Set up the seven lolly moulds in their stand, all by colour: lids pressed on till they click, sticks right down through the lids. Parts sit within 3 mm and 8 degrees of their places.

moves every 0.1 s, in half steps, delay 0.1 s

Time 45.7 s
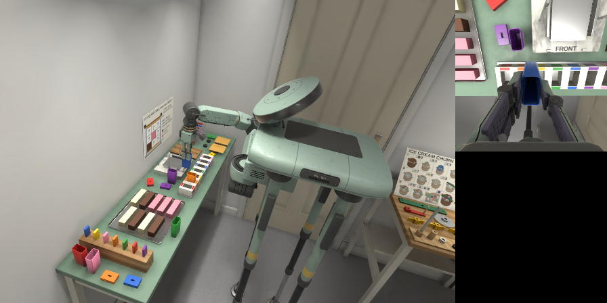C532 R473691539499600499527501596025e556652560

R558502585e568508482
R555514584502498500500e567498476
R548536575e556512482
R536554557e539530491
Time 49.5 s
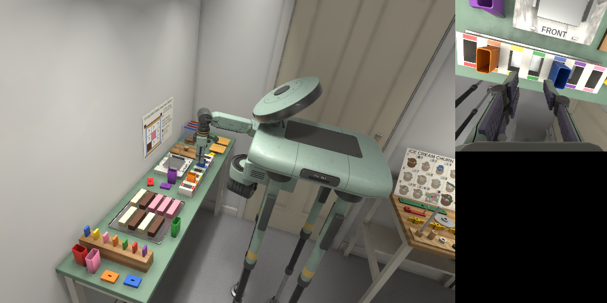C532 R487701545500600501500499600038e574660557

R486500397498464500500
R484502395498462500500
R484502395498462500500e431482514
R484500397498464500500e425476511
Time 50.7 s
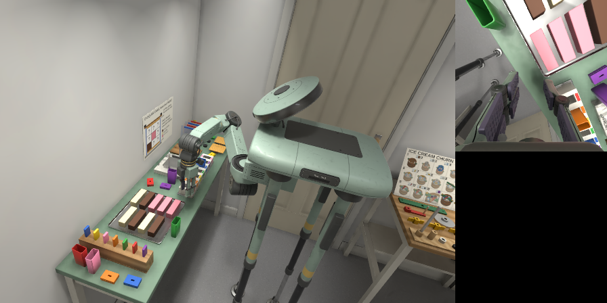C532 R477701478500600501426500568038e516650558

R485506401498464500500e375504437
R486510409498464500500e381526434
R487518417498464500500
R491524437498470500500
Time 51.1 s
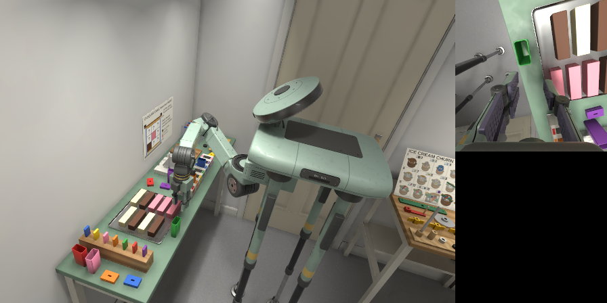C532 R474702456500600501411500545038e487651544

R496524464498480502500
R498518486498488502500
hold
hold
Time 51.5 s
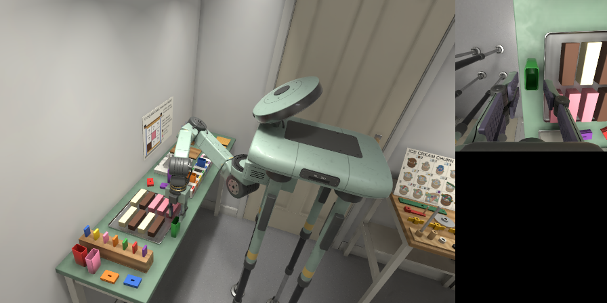C532 R473707447500600500404500529038e477653536

R500500500
hold
R500506500
R500514502
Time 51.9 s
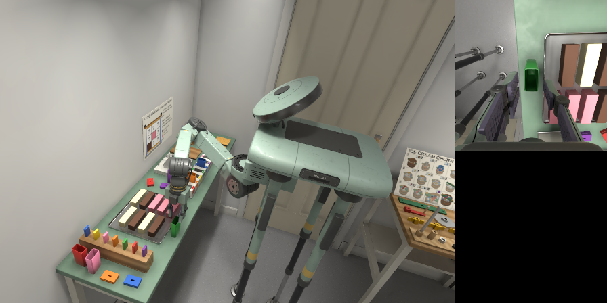C532 R473708447500600500404500529038e477654537

R498528502500502500500
R498540502
R500542502
R500534500
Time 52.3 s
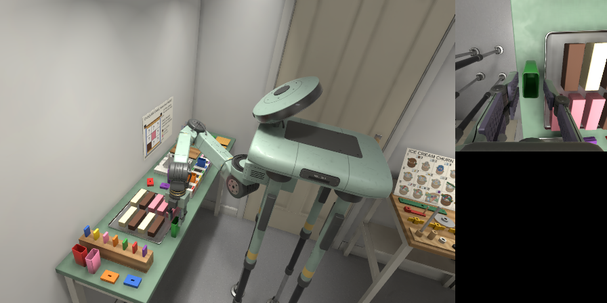C532 R472714447500600500405500530038e476656537

R500520500
R500508500
hold
hold
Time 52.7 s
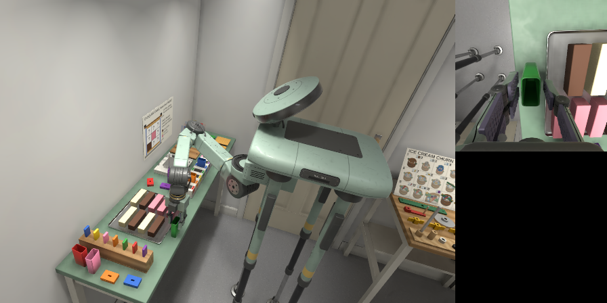C532 R472718447500600500405500530038e476659537

R500500500500500500483
hold
hold
hold
hold
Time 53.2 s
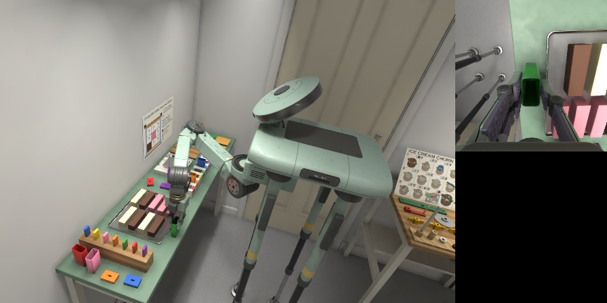C532 R472718447500600500405500530025e476659537

hold
R500490500
R500476500
R499456506500510500500
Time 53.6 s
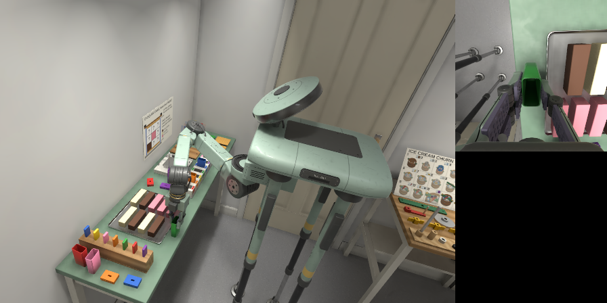C532 R472717447500600500405500530025e476658537

R501436518500524500500e529462513
R504428536500532500500e550460530
R508438557502536498500
R509456576500538498500
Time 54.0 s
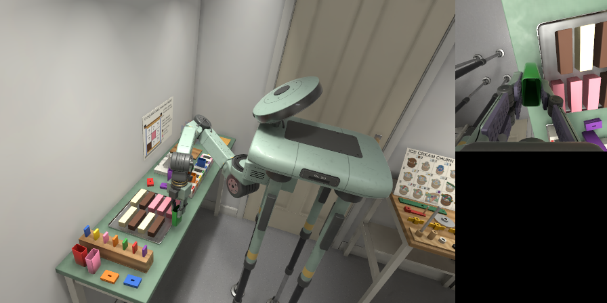C532 R473703453499600500411499546025e482652541

R512468589500538500500
R513478597502536500500
R514484601502534498500e612522560
R514488605502534498500e616526551
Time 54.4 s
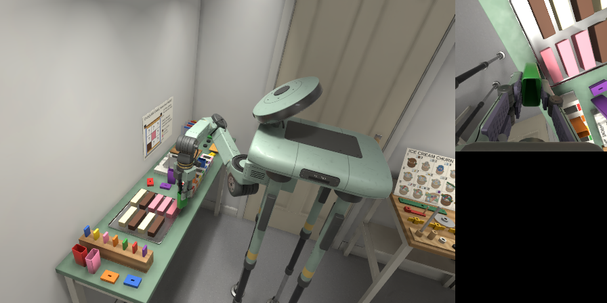C532 R476697472499600499428500569025e502654554

R514490605502534500500e612532539
R513490609502536500500e619528530
R513490607502536500500e628500514
R515490607502536500500e625496505
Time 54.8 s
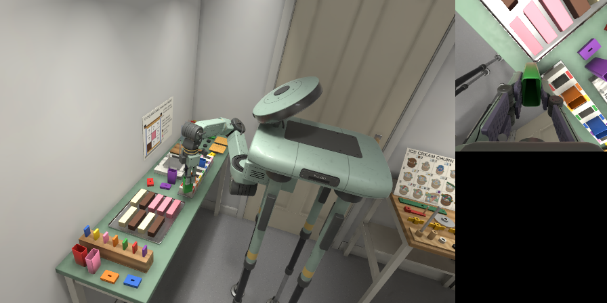C532 R478694495500600499448501585025e527660563

R515490607502536500500e619490493
R512490605502534500500e607484485
R513488607502534500500e589494484
R512490605502534500500e578488480
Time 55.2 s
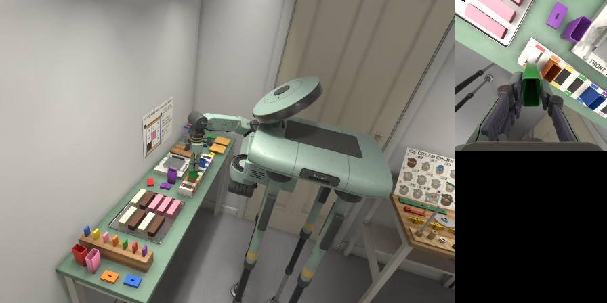C532 R481692518500600500472500596025e553658563

R512496605502536500500e572474473
R513504599502538500500e557486478
R512514589502536500500e540502487
R510530578502536500500
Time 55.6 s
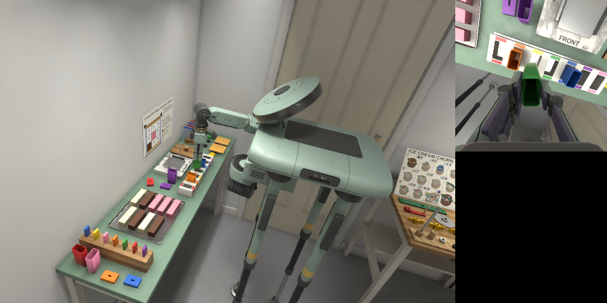C532 R484691540500600500499500600025e568656558

R506546560502536500500
R503550538502530502500
R501544518500520502500
R501530506500512500500
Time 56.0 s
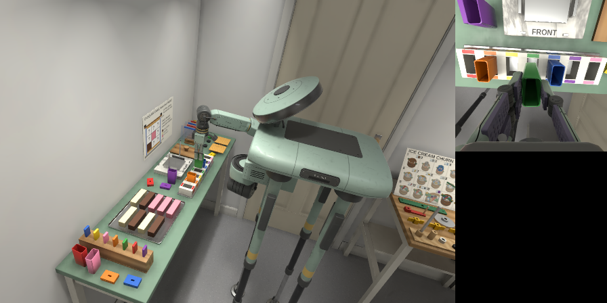C532 R486700551500600500523500597025e573659557

R500512500
R500502498
hold
hold
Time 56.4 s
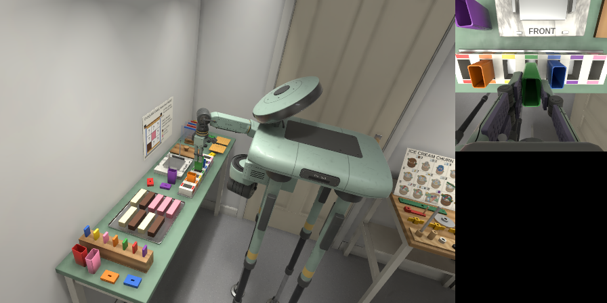C532 R486703551500600500526500597025e574661557

R498508500
R498518500
R500528500
R500536500
R500542500
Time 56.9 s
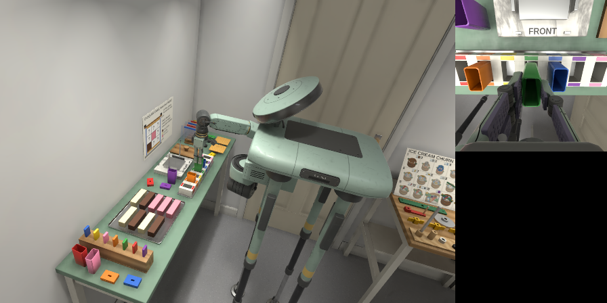C532 R486707551500600500526500597025e574663557

R500540500
R500530500
R500520500
R500510500
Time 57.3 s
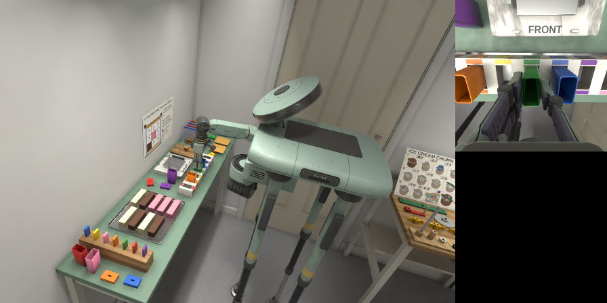C532 R486715551500600500526500597025e574667558

hold
hold
R500502500500502500513
hold
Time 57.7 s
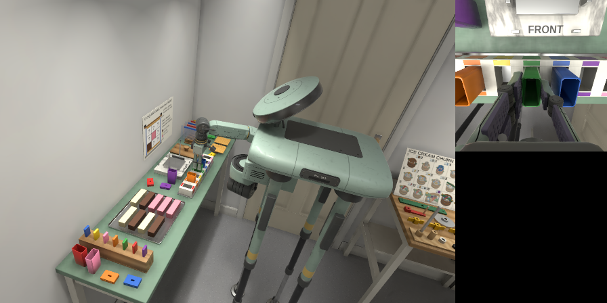C532 R486716551500600500526500597025e575668558

hold
hold
hold
hold
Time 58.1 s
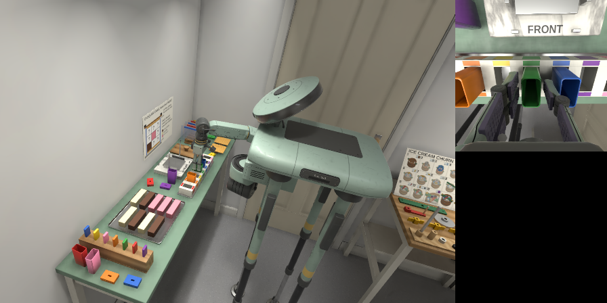C532 R486716551500600500527500596038e575668558

R500492500
R500476500
R500458500
R500444500
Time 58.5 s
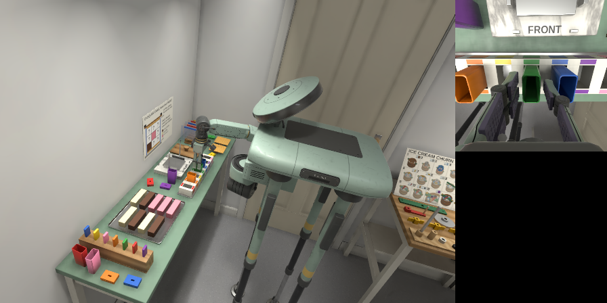C532 R486713551500600500527500596038e575667558

R491446483
R474458458500500502500e474466504
R458474436501500504500e457464508
R449484420501502504500
